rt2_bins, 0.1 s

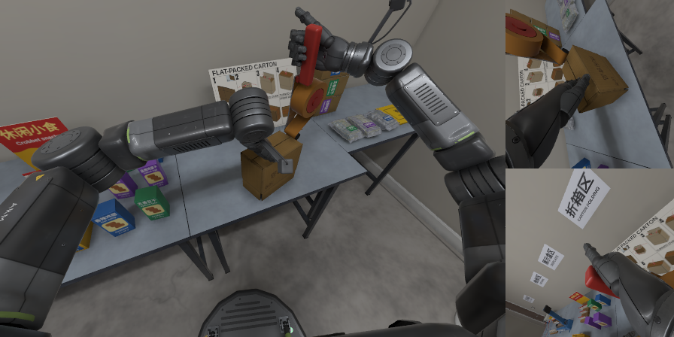R 574 -137 1247, -9 99 4, 100 10 -2, 0, tips 65 96 80, 22 51 80, 5 38 75, -12 37 70, -29 48 73. L 449 -30 991, 13 46 -88, -65 71 27, 28, tips 55 -104 74, 26 -142 99, 4 -153 102, -18 -145 98, -39 -123 85. Base. Head -6 46. Camera 94 -11 1373, 66 -7 -75, -11 -99 0

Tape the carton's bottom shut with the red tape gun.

0 124 132 128 124 124 128 255 128 128 128 128 128 128 128 128 128 128 128 128 128 127 127 128 128 128 128 128 128 218 128 128 128 128 128 127 128 128 128 128 128 128 128 128 128 128 128 128 128 128
